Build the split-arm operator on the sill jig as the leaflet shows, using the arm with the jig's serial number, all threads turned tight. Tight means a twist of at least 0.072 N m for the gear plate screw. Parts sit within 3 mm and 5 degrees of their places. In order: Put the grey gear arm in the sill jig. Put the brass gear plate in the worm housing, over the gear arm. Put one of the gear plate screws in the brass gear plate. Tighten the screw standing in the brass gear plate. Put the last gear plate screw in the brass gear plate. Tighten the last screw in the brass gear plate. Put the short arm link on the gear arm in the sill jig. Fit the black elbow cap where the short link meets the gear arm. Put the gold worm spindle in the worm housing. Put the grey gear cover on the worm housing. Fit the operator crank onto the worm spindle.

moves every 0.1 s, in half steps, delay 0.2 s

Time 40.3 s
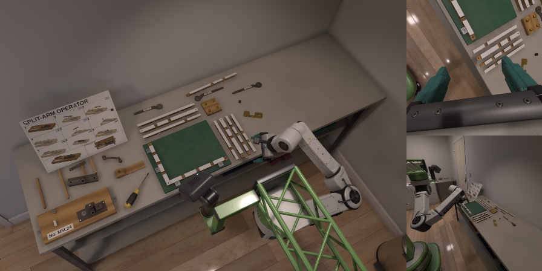C559 R572841435460587528491466593094e655823372

hold
B501498500
B502494500
B504488500
B507482500
B509476501
B511471501
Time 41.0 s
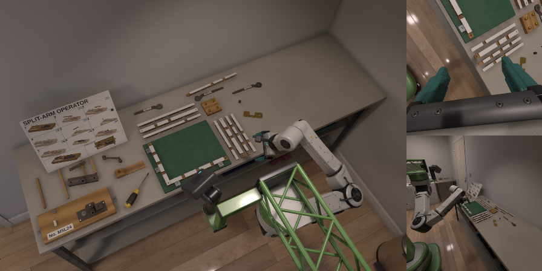C559 R575841439460587528491466593094e659823376

B513465501
B515460501
B517455501
B518451501
B520447501
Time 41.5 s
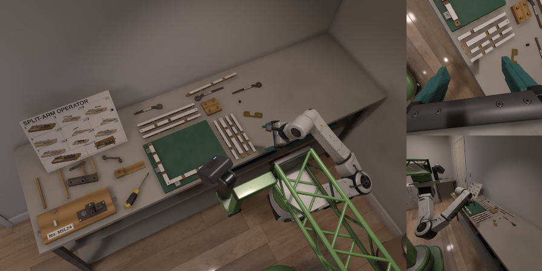C559 R591841456460587528490466593094e673823392

B521443501
B523440501
B524437501
B524435501
B524434502
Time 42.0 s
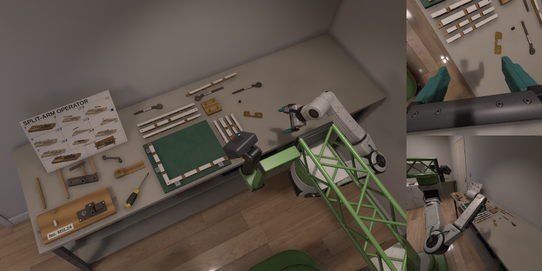C559 R612841479460587528490466593094e696823417

B525433502
B526432501
B526432501
B525433501
B524434501
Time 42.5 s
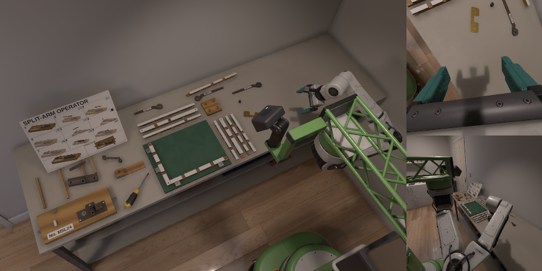C559 R638841507459587527489466593094e722823446

B524436501
B523438502
B522441502
B521444501
B520447501
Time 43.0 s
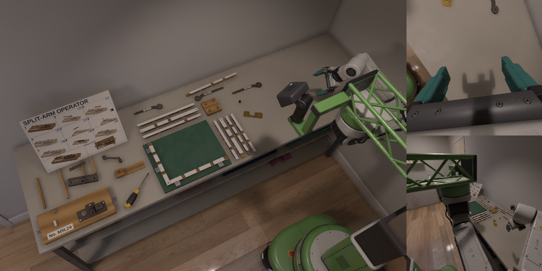C559 R664841537459587527489466593094e747823473

B518451501
B516456501
B515461501
B513466501
B511472500
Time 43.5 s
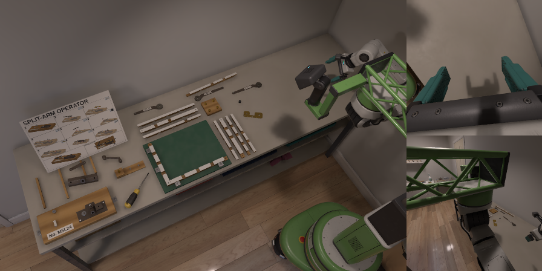C559 R682841556459587527488466593094e765823494

B508478500
B506483500
B504489500
B502495500
hold
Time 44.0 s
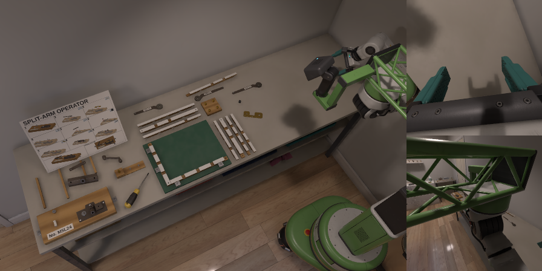C559 R689841564459587527489466593094e773823503

hold
hold
R500502500
R500512500e500512500
R500526500e500528500
R500540500e500540500
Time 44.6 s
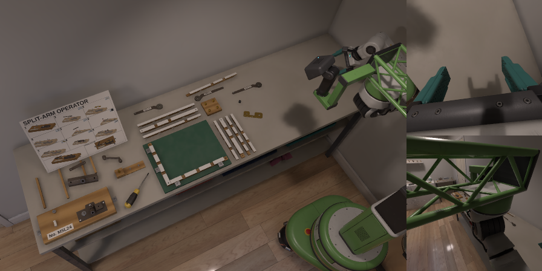C559 R688842564459587527488466593094e773823503

R500550500e500548497
R500552500e500550497
R500546500e499548499
R500540500e500542500
R500540500e500540500
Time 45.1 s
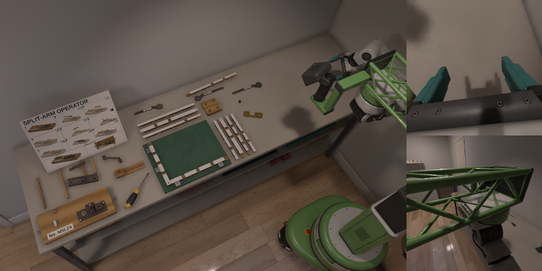C559 R688855564459587527488466593094e773836502

R501538499e500538500
R501538499e500538500
R500538500e501538501
R500532500e501536504
R500518500e501522504
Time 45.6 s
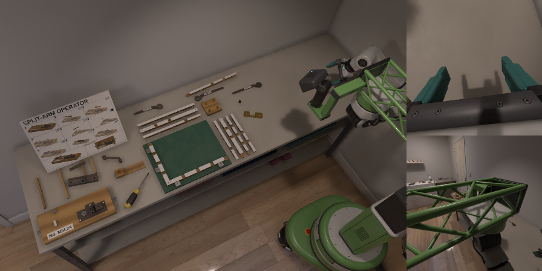C559 R688866564459587527488466593094e773846502

hold
hold
hold
hold
hold
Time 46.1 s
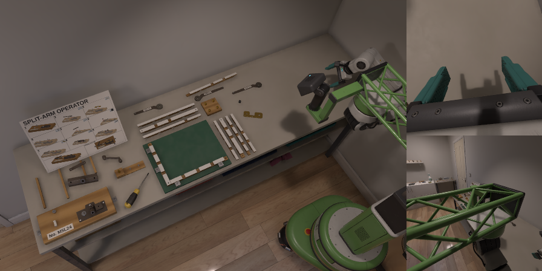C559 R689867564459587527488466593094e773849503

E490506
E466520
E440536
E427543
E437537
hold
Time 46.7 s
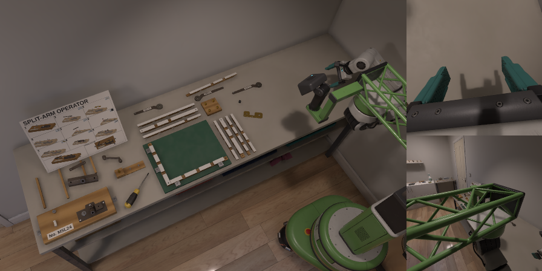C559 R689867564459587527488466593094e773849503

hold
hold
hold
hold
hold
hold
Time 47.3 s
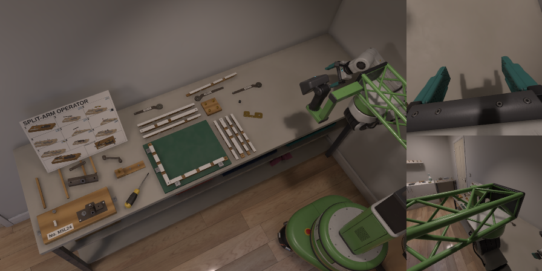C559 R689867564459587527488466593094e773849503

R476502503496496503460
R446506508492492507460
R419512512487490511460
R407514515485488512500
R398514515484486514460
R398512515484486514460
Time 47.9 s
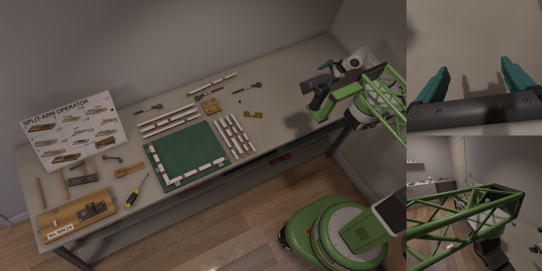C559 R671870567451586514483474595079e766851516

R398512515486486515460
R398512515486486515500
R398512515484486514500
R400512516484488514500
R400512516485488517500
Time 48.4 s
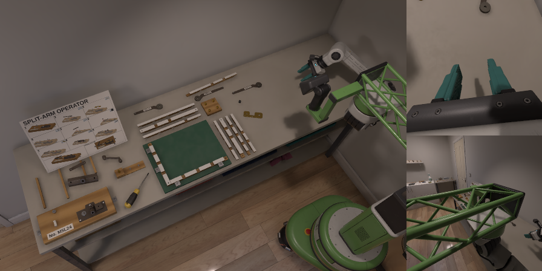C559 R646873570440580496474485595038e748855534

R400512516485486517500
R398512515484486514500
R401512514485486512500
R405518514486488513500
R411528515488490514500
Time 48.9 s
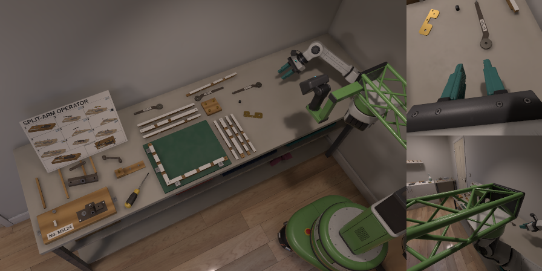C559 R619876574432570477463495593034e726860546

R421536513490492511500
R433540513494494508500
R448540509495496504500
R462536508496498503500
R480520503
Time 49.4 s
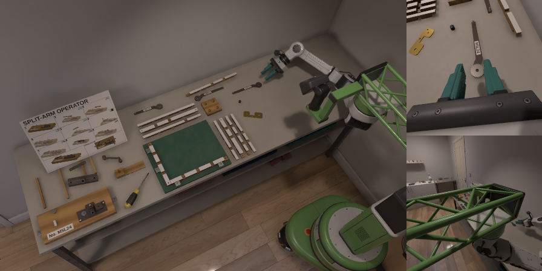C559 R600886578429561465456500590034e707864550

R493508501
R500500500
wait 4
R502498501
hold
R500498500
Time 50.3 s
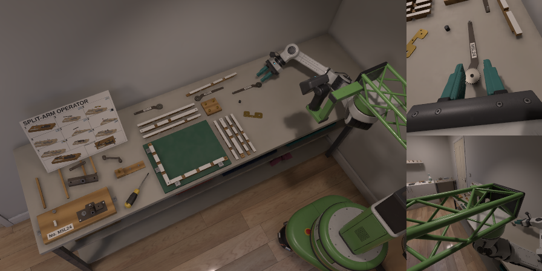C559 R597888578429561465456500590034e705865550

hold
hold
R484506492
R467516481
R453522473
R448522473
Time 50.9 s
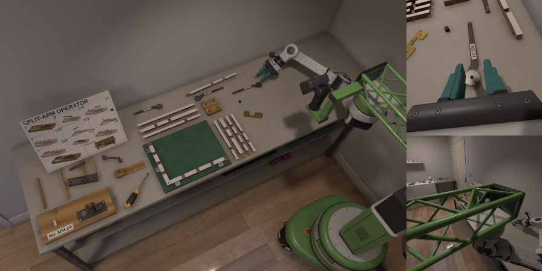C559 R593890576429561465456500590034e703866550

R454524476
R464524479
R479524489
R491522495
R500514500
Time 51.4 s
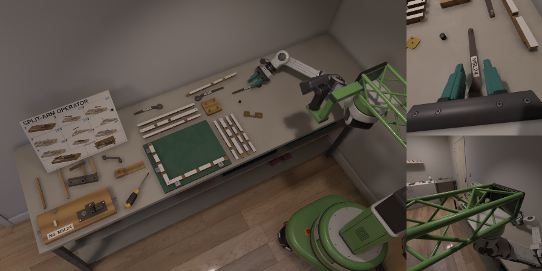C559 R583896571429561465456500590034e696868549

hold
hold
hold
R500500500500500500466
hold
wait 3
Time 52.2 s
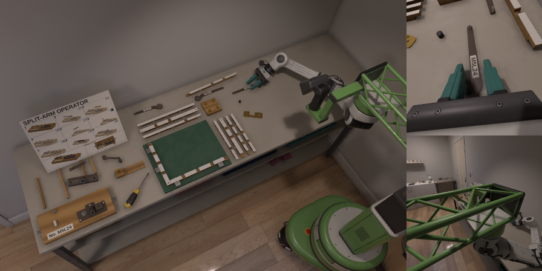C559 R583898571429561465456500590027e695869549

R501500498
hold
hold
R500484500
R500458500
R498430499
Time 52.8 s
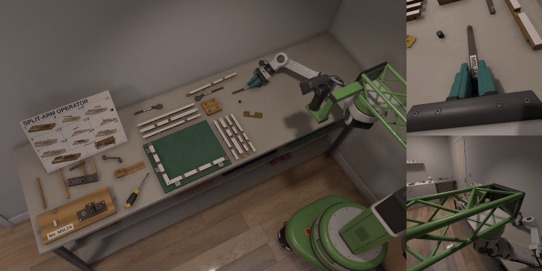C559 R583898571429561465456500590017e696869549

R496412495
R481414481
R458434458
R437462438e461492505
R427482428e451500499
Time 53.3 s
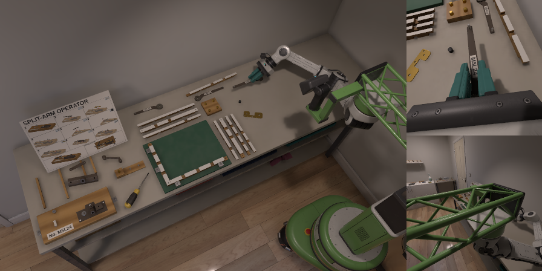C559 R579878567429561465456500590017e694860554

R422492424e446498499
R422496424
R421498426
R421496426
R422496424499498502500
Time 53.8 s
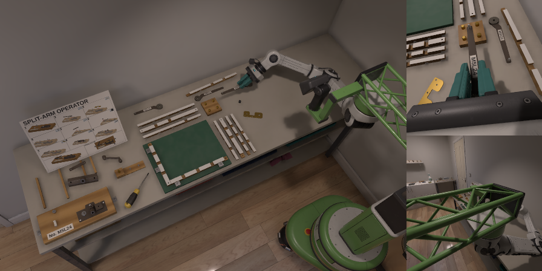C559 R561876549429561465456500590017e680859554

R424496425
R423496427
R421496426502500501500
R422496424
R424496425
